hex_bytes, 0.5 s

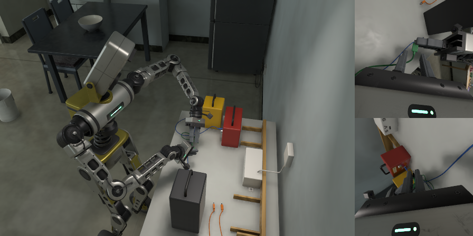R 57 1144 1026, 63 56 53, -51 82 -26, 8. L 56 1119 1085, -9 70 -71, -67 -57 -48, 32. Base. Camera 1274, -2 66 75, 100 3 0

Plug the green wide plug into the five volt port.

800800800800800800FFF7E48239BD800800800B6A800800800
